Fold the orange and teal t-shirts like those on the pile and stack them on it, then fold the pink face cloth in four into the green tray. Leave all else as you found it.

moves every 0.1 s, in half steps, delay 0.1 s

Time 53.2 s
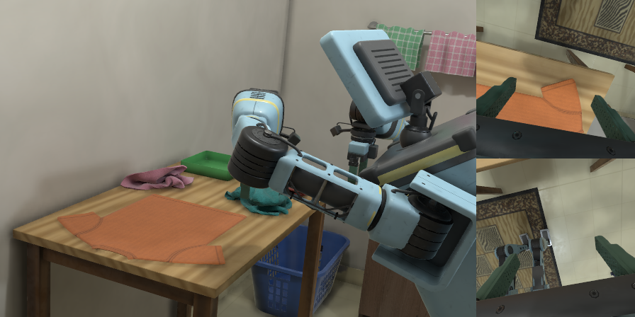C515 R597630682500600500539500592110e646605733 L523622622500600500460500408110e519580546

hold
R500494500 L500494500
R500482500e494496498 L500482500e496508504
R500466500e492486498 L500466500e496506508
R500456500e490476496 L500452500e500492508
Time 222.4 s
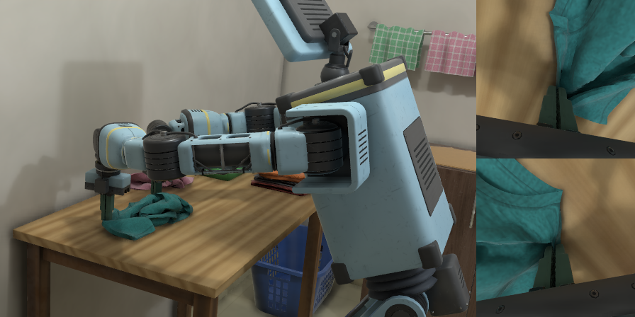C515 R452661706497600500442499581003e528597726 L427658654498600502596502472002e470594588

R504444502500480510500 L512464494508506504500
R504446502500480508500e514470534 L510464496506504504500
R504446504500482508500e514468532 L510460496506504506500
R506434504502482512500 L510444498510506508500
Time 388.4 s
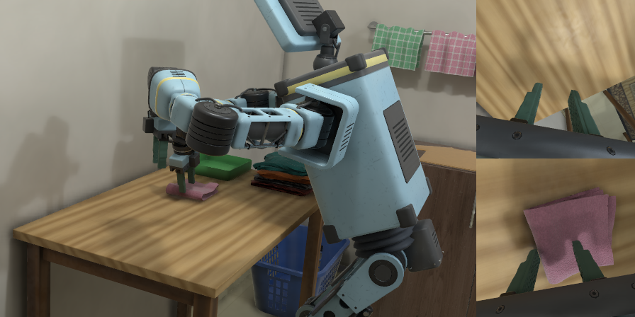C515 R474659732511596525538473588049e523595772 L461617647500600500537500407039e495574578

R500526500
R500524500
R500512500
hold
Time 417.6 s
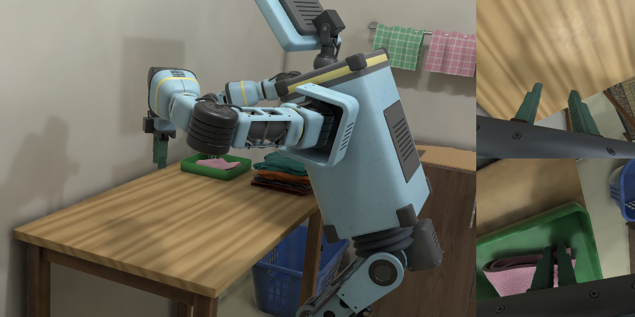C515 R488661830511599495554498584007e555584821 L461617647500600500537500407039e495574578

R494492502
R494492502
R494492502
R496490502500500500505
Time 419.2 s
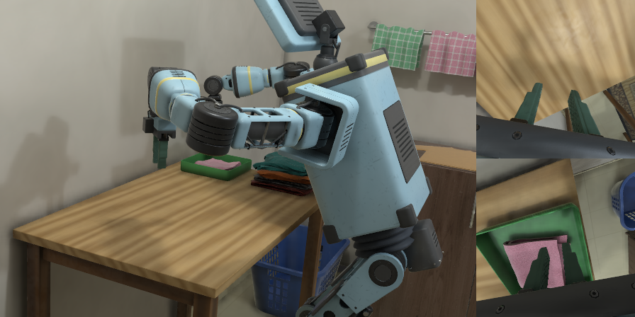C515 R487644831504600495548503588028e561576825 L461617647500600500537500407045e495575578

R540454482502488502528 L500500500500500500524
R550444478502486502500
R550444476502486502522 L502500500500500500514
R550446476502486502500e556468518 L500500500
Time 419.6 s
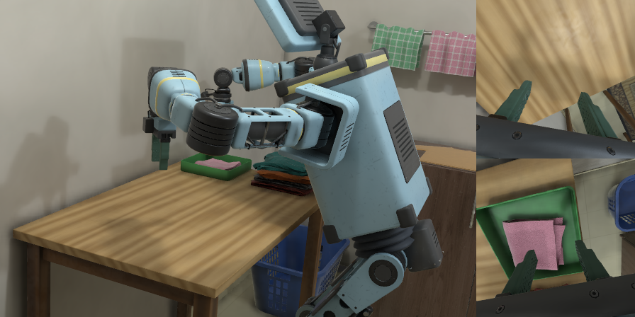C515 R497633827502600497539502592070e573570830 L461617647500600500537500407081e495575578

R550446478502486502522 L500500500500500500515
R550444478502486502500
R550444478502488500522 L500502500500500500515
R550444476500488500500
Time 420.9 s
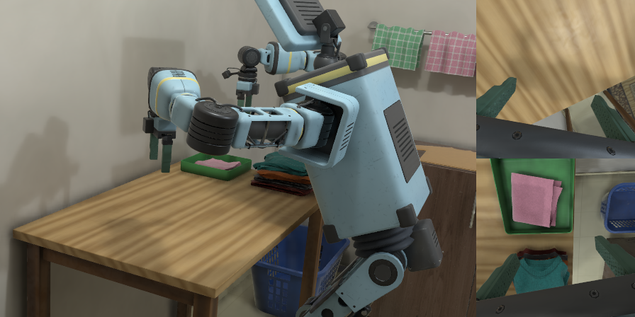C515 R515614819500600500523500597110e592563834 L461617646500600500537500407110e496574578

B477500500
B465500500
B455500500
R504496498 B447501500
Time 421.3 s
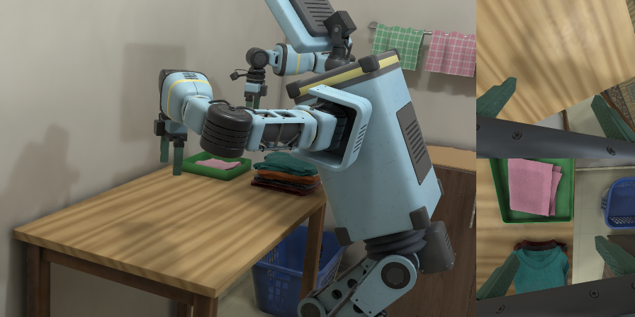C515 R527614814500600500523500597110e604563828 L474617641500600500537500407110e508574572

B441501500
B436500500
B435500500
B436500499
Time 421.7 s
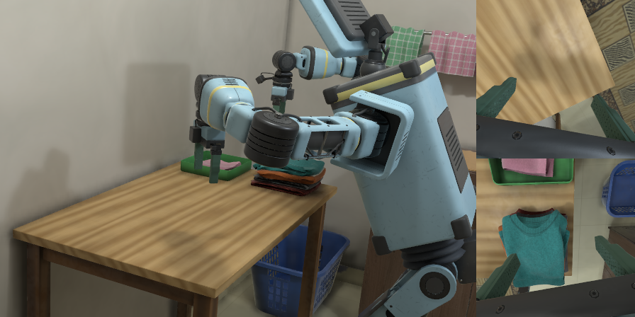C515 R552614803500600500523500597110e629563817 L499617630500600500537500407110e533574561

B439501499
B445501500
L498500500 B453500500
B462500500
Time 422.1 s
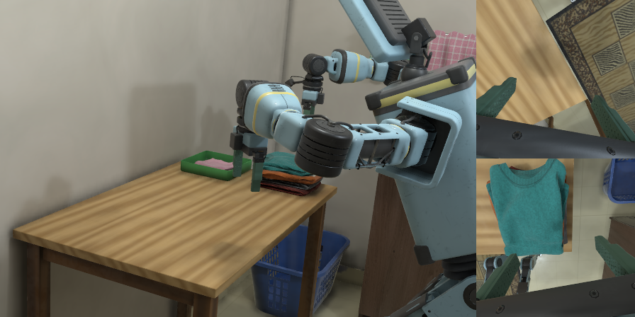C515 R575614793500600500524500597110e651563807 L522617620500600500536500407110e555574552

B472500500
B484500500
hold
hold
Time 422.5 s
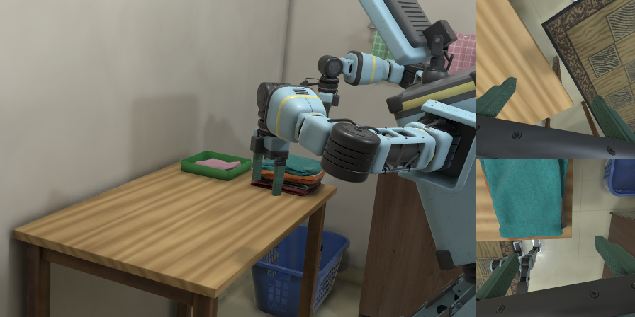C515 R583614790499600500524500597110e659563804 L529617617500600500536500407110e563574548

hold
hold
hold
hold
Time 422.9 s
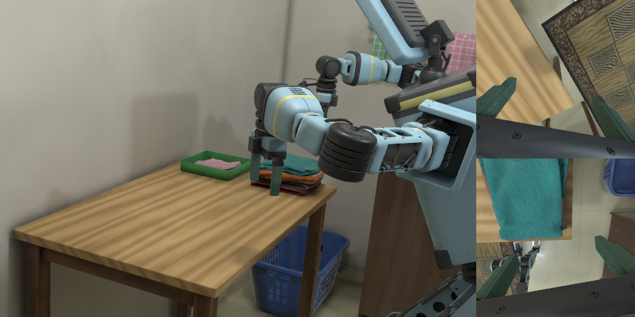C515 R582614790500600500524500597110e659563804 L528617617500600500536500407110e562574549

hold
hold
hold
hold
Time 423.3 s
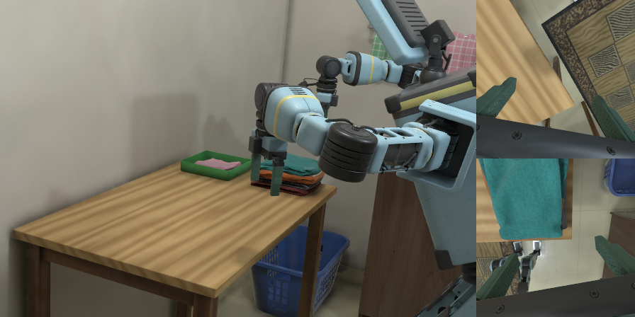C515 R582614790500600500524500597110e659563804 L528617617500600500536500407110e562574549

hold
hold
hold
hold
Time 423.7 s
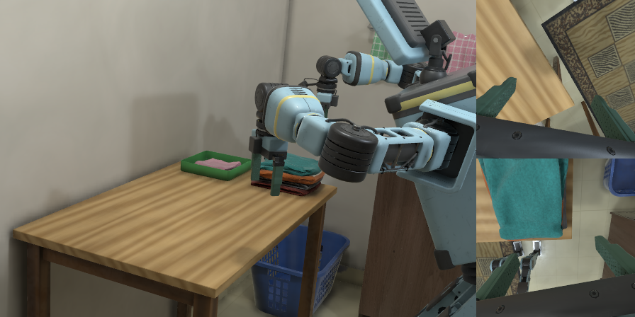C515 R582614790500600500524500597110e659563804 L528617617500600500536500407110e562574549

hold
hold
hold
hold
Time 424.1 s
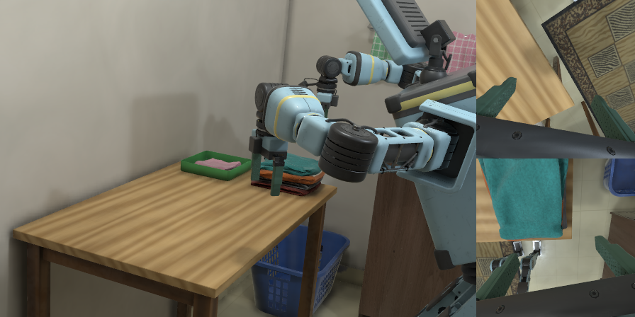C515 R582614790500600500524500597110e659563804 L528617617500600500536500407110e562574549

done
